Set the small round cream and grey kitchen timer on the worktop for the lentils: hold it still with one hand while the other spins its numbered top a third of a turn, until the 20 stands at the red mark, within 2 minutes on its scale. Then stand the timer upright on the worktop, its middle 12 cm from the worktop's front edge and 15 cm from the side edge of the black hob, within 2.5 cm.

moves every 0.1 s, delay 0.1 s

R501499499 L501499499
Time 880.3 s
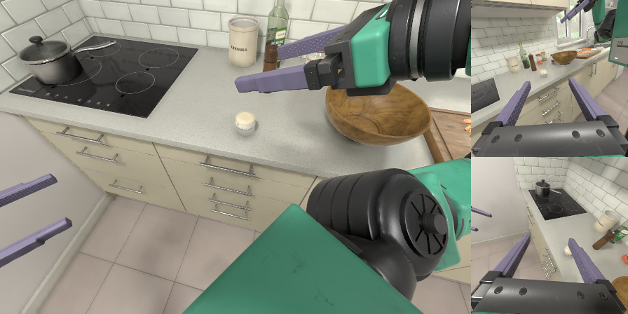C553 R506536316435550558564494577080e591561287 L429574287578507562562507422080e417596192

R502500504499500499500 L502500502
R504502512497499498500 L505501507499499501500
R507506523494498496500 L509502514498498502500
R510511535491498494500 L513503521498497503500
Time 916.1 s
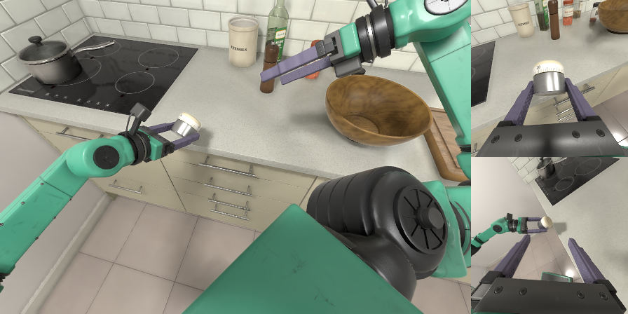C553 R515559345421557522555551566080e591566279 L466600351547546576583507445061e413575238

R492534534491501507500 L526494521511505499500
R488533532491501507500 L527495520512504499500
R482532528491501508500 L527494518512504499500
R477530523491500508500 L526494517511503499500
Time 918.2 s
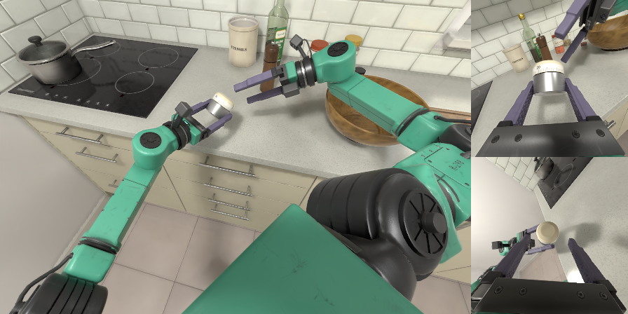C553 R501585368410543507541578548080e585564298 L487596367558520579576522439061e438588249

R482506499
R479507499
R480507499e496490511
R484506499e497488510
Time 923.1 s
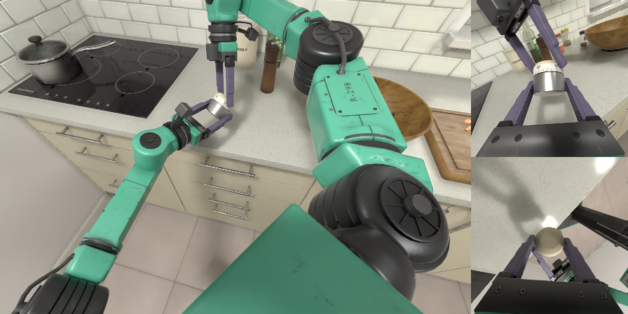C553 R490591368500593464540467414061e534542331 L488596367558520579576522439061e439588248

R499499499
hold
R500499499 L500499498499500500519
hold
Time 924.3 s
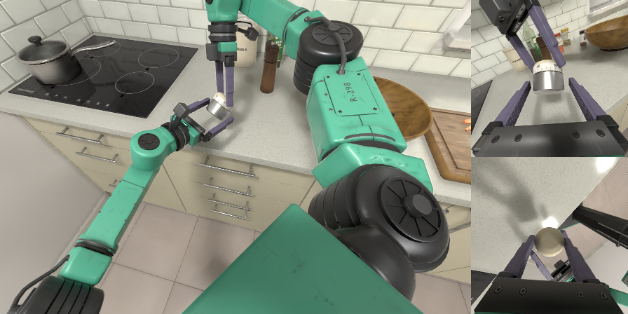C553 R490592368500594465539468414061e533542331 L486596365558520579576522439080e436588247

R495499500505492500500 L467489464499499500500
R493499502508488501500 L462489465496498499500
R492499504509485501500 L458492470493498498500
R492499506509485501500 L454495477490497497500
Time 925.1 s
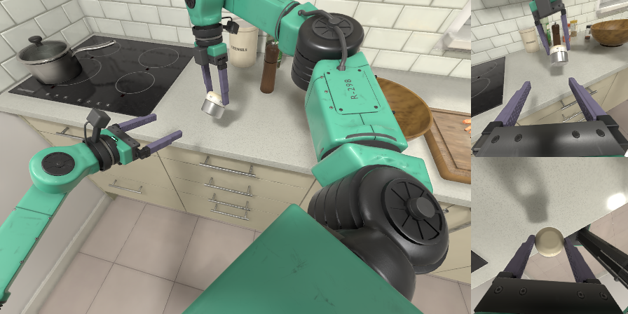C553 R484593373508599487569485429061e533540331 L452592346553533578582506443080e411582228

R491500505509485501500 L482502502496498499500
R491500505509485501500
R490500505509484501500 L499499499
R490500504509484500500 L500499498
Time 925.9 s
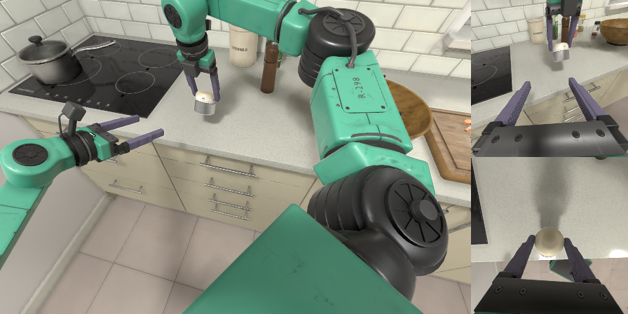C553 R475595379504598520594502467061e536538331 L442593347551537577583500445080e410580229

R490502504509485501500
R490502504509485501500
R490502504509484501500
R490503504509484500500
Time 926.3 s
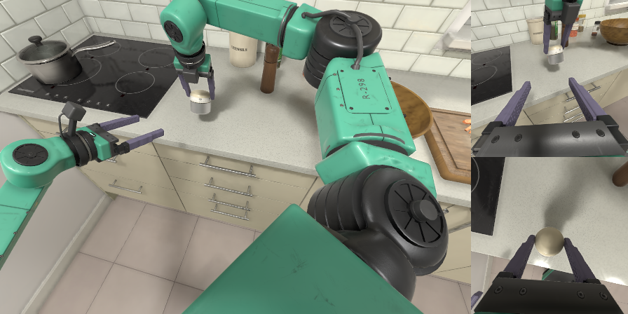C553 R470596381497594533599507491061e538539331 L442593347551537577583500445080e410580229

R490503503509485500500
R490503503510485501500
R491504503510484501500e507501499
R492505503509484501500
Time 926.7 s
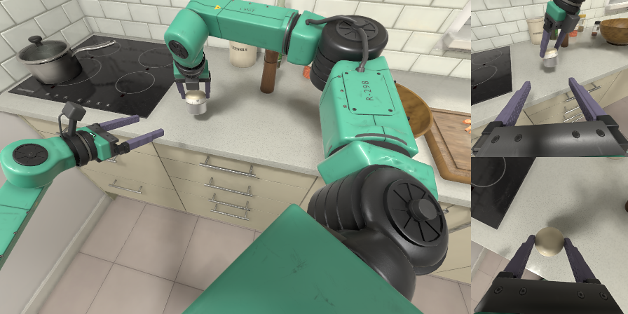C553 R466598384487588545598507516061e541541331 L442593347551537577583500445080e410580229

R491504502509484501500
R492505502509484501500
R493506501509485500500
R494507501509486500500
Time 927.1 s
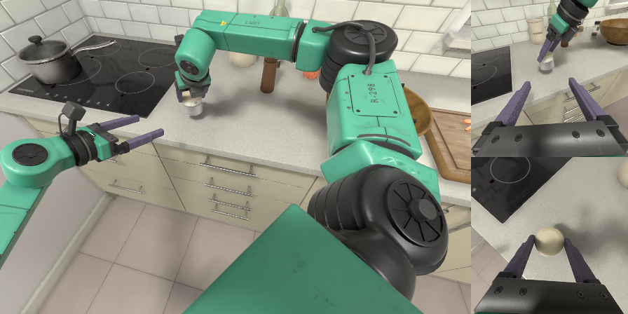C553 R462601385473581552591504541061e545542330 L442593347551537577583500445080e410580229

R494510500507489501500
R496514500
R497514499501499500500
R498509499
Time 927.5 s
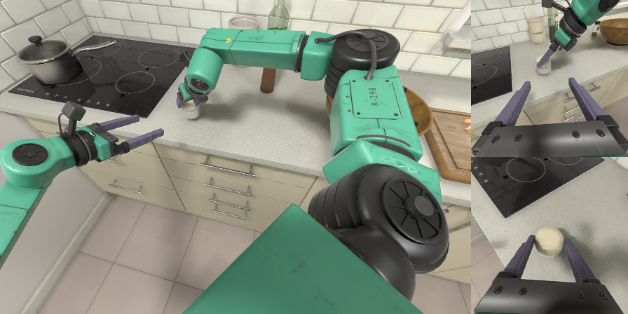C553 R459607387465576555584500555061e546545330 L442593347551537577583500445080e410580229

R500504499500500500500
hold
hold
hold
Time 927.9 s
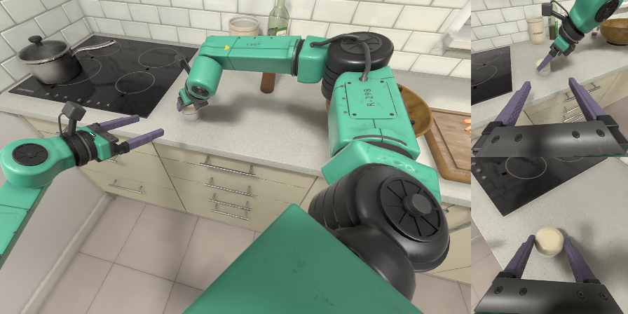C553 R459609387464575555584500555061e546545331 L442593347551537577583500445080e410580229

hold
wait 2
L501500500
hold
hold
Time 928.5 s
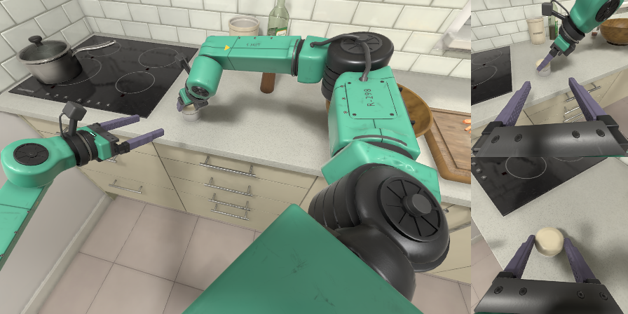C553 R459609387464575555584500555061e546545331 L442593348551537577583500445080e410580229

hold
R500500498500500499519
hold
hold
hold
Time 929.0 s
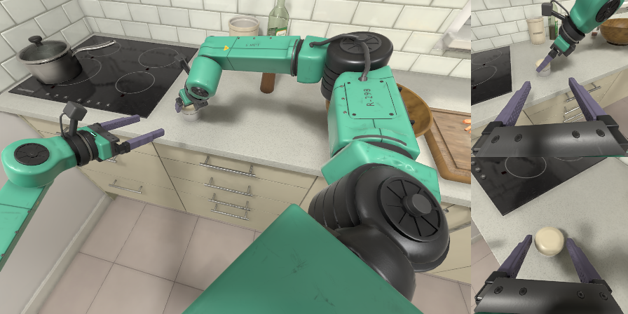C553 R459609387465576555584499555080e546545331 L442593348551537577583500445080e410580229

hold
hold
R501496497
R503492494
R507484489
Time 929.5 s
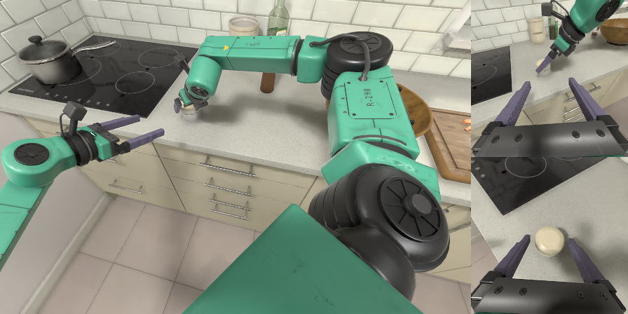C553 R459609386465576555584499555080e546545330 L442593348551537577583500445080e410580229

R510475483 L500499498
R512467480
R513463479
R510468482
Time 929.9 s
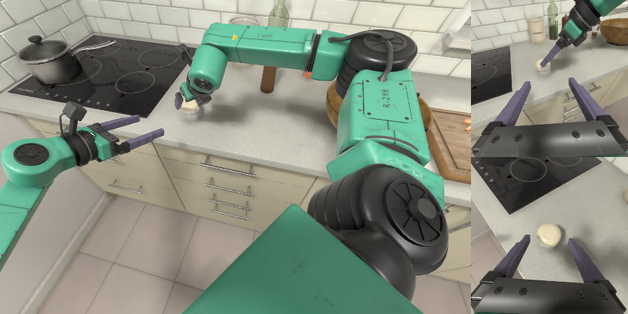C553 R463599380465575555584499555080e553544328 L442593348551537577583500445080e410580229

R506477488
R503486494
R501493497
hold
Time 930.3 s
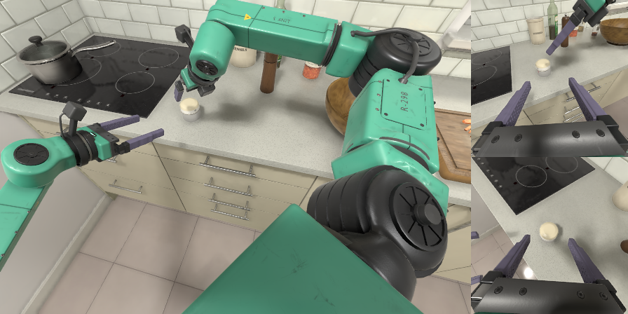C553 R466589375465576555584499555080e558543326 L442593348551537577583500445080e410580229

hold
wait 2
R501499498
hold
hold
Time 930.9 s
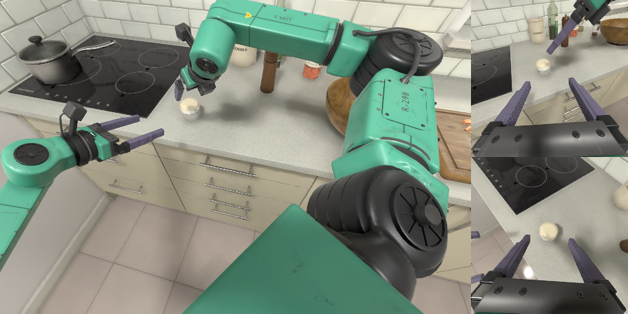C553 R466588375465576555584499555080e558543326 L442593348551537577583500445080e410580229

hold
hold
hold
hold
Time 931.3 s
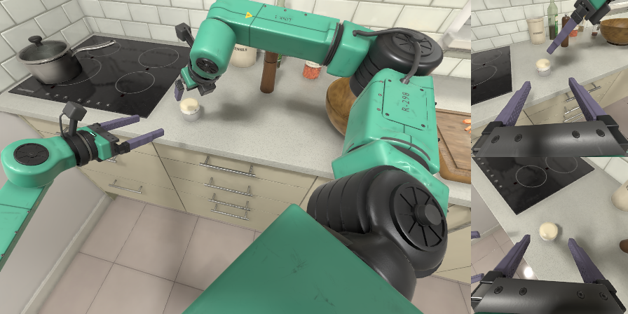C553 R466588375465576555584499555080e558543326 L442593348551537577583500445080e410580229

hold
hold
hold
hold
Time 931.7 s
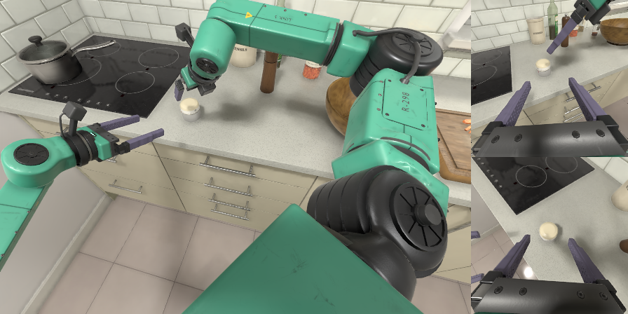C553 R466588375465576555584499555080e558543326 L442593348551537577583500445080e410580229

hold
hold
hold
hold
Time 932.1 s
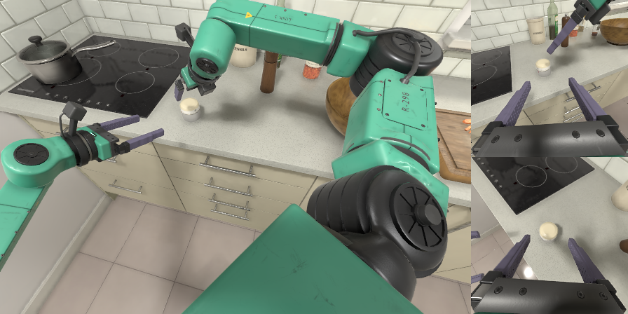C553 R466588375465576555584499555080e558543326 L442593348551537577583500445080e410580229

hold
hold
hold
hold
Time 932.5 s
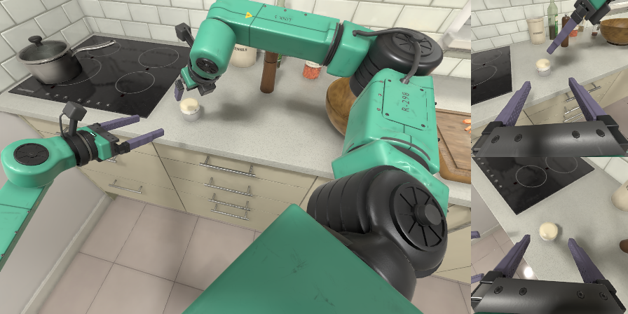C553 R466588375465576555584499555080e558543326 L442593348551537577583500445080e410580229

done
